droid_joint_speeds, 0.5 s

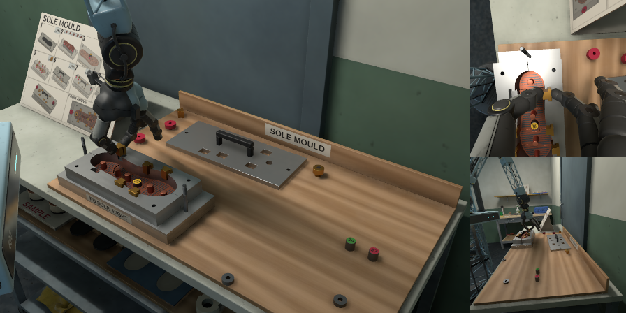R joints -42 31 4 132 46 17 -28, 365 399 111, -10 23 -97, 88 48 2, 12, tips 0 -20 175, 30 96 176, 0 15 177, -30 96 176. Torso joints 600. Base. Camera 314 -640 729, 26 79 -55, 95 -32 0

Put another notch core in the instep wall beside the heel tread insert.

[0.03, 0.04, 0.04, 0.00, 0.02, -0.04, -0.03, 1.00, 0.000, 0.000, 0.000, 0.000, 0.000, 0.000, 0.000, 0.000, 0.000, 0.000, 0.000, 0.000, 0.000, 0.000, 0.000, 0.000]
